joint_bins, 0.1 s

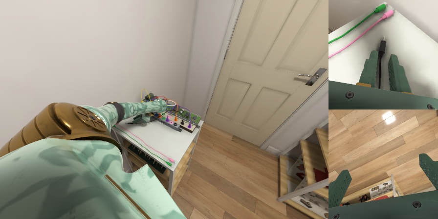R joints 17 140 -10 122 162 -86 39, 294 -398 420, 0 0 -100, 0 100 0, 110. L joints 31 51 -42 61 85 -142 15, 295 608 36, -62 51 -60, 64 77 -1, 19. Torso joints 418. Base. Head 50 42. Camera 95 64 622, 48 57 -67, 77 -64 0

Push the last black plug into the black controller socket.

128 128 128 128 128 128 128 255 124 131 128 129 125 135 124 42 128 128 128 128 128 128
